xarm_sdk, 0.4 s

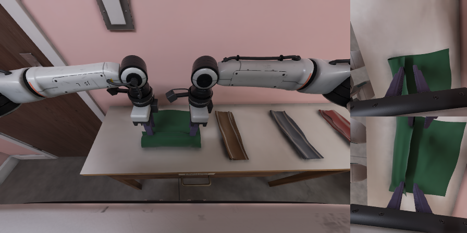R 402 -72 855, 0 0 -100, 100 -1 0, 28. L 405 101 855, 0 0 -100, 100 -1 0, 28. Base. Head 0 52. Camera 145 0 1272, 61 0 -79, 0 -100 0
right.set_servo_cartesian([402.3, -71.8, 854.8, -179.8, 0.1, 89.2])
right.set_gripper_position(187)
left.set_servo_cartesian([405.0, 100.8, 854.6, -179.8, -0.1, 89.2])
left.set_gripper_position(187)
base.move(0.0, 0.0, 0.0)
head.move(0.0, 52.1)

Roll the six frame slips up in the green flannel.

right.set_servo_cartesian([416.9, -71.1, 854.2, -179.9, 0.1, 89.2])
left.set_servo_cartesian([419.6, 101.7, 854.0, -179.9, -0.1, 89.2])
base.move(-0.1, 0.0, 0.0)
